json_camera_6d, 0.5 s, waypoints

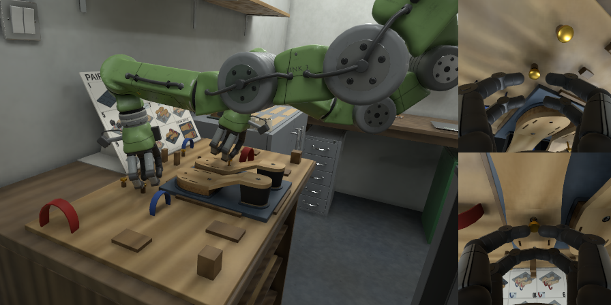R -17 11 851, -31 86 41, -41 27 -87, 9, tips 19 -12 131, 18 13 132, -18 5 131, -18 -6 130. L -187 74 746, 15 93 35, -9 -34 94, 26, tips 19 21 131, 18 -21 130, -18 -21 130, -18 20 130. Base. Camera 365, 7 -94 -33
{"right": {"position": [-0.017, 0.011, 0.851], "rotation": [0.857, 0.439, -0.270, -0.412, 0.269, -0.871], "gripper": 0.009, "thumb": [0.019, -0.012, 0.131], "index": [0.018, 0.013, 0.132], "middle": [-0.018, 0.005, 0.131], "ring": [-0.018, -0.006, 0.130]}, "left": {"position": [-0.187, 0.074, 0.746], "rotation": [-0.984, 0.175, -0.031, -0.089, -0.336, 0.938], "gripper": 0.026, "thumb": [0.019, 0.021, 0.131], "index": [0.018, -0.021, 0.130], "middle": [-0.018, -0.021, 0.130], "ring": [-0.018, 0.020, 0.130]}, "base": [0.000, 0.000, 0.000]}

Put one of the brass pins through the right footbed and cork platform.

{"right": {"position": [-0.018, 0.026, 0.856], "rotation": [0.856, 0.440, -0.270, -0.413, 0.269, -0.870], "gripper": 0.000, "thumb": [0.019, -0.002, 0.125], "index": [0.018, -0.004, 0.122], "middle": [-0.018, -0.010, 0.121], "ring": [-0.018, 0.010, 0.121]}, "left": {"position": [-0.186, 0.075, 0.747], "rotation": [-0.984, 0.174, -0.031, -0.089, -0.336, 0.938], "gripper": 0.026, "thumb": [0.019, 0.021, 0.131], "index": [0.018, -0.021, 0.130], "middle": [-0.018, -0.021, 0.130], "ring": [-0.018, 0.021, 0.130]}, "base": [0.000, 0.000, 0.000]}
